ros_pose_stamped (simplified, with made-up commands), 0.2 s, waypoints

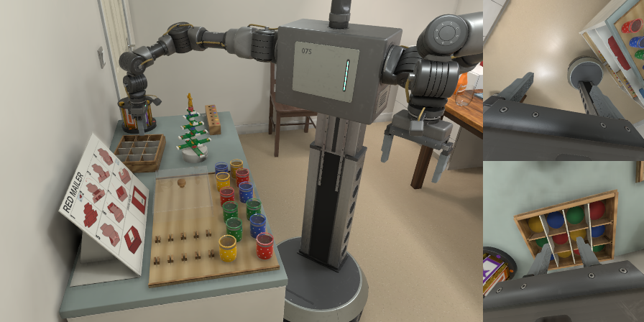R 332 -707 130, 0 -1 -100, 78 63 0, 50. L 407 351 359, 0 0 -100, -19 -98 0, 110. Base. Camera 1196 443 801, -69 -50 -52, -58 81 -1
right_pose: {position: {x: 0.3316, y: -0.7066, z: 0.1303}, orientation: {x: 0.433, y: 0.902, z: -0.002, w: 0.003}}
right_gripper: {position: 0.0499}
left_pose: {position: {x: 0.4074, y: 0.3511, z: 0.3589}, orientation: {x: 0.995, y: -0.096, z: -0.001, w: 0.001}}
left_gripper: {position: 0.1100}
base: {forward: 0.0000, left: 0.0000, turn_left: 0.000}

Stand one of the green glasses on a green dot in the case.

right_pose: {position: {x: 0.3497, y: -0.6477, z: 0.1301}, orientation: {x: 0.432, y: 0.902, z: 0.000, w: -0.002}}
right_gripper: {position: 0.0725}
left_pose: {position: {x: 0.4082, y: 0.3511, z: 0.3586}, orientation: {x: 0.995, y: -0.096, z: -0.001, w: 0.001}}
